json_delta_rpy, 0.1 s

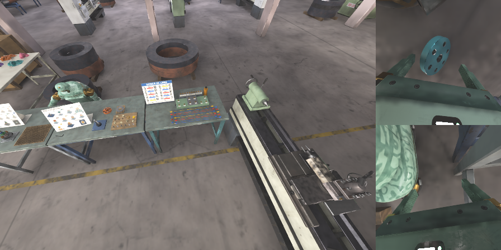R 309 -191 351, -4 41 -91, 100 9 0, 110. L 227 299 92, -6 23 -97, -24 94 24, 110. Base. Camera 2043 1547 2230, -56 8 -82, 17 98 -2

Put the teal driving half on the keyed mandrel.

{}
